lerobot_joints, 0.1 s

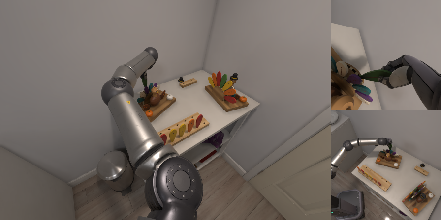R joints 109 36 -90 62 108 -65 -87, 335 -719 1046, -9 -27 -96, 91 -42 3, 1, tips 12 32 104, 19 45 105, 5 45 105, -9 37 46. Torso joints 779. Base. Head -78 45. Camera 68 -82 1455, 15 -69 -71, -98 -21 0
{"j1.pos": 108.5, "j2.pos": 36.1, "j3.pos": -90.5, "j4.pos": 61.5, "j5.pos": 107.8, "j6.pos": -64.6, "j7.pos": -86.7, "grip.pos": 1, "thumb_x.pos": 11.6, "thumb_y.pos": 31.6, "thumb_z.pos": 103.8, "index_x.pos": 19.4, "index_y.pos": 45.2, "index_z.pos": 105.5, "middle_x.pos": 4.9, "middle_y.pos": 45.3, "middle_z.pos": 105.2, "ring_x.pos": -8.5, "ring_y.pos": 36.6, "ring_z.pos": 46.4, "t1.pos": 779.3, "forward.pos": 0.0, "left.pos": 0.0, "turn_left.pos": 0.0, "pan.pos": -77.8, "tilt.pos": 45.0}

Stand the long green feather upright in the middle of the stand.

{"j1.pos": 108.4, "j2.pos": 35.4, "j3.pos": -89.8, "j4.pos": 63.1, "j5.pos": 109.0, "j6.pos": -63.5, "j7.pos": -87.8, "grip.pos": 0, "thumb_x.pos": 13.6, "thumb_y.pos": 46.6, "thumb_z.pos": 99.0, "index_x.pos": 18.1, "index_y.pos": 37.6, "index_z.pos": 101.6, "middle_x.pos": 4.5, "middle_y.pos": 37.5, "middle_z.pos": 101.4, "ring_x.pos": -8.5, "ring_y.pos": 36.7, "ring_z.pos": 46.5, "t1.pos": 779.3, "forward.pos": 0.0, "left.pos": 0.0, "turn_left.pos": 0.0, "pan.pos": -77.7, "tilt.pos": 45.0}
